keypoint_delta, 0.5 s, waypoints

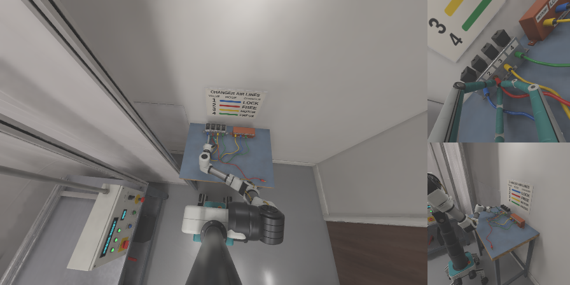R -18 1102 608, 18 42 89, 16 88 -45, 11, tips 0 -14 199, 8 8 200, -7 7 199. Base. Camera 1150, 0 89 45, 100 0 0

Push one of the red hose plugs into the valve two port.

R502499508501504499499496503i495487498m501489500
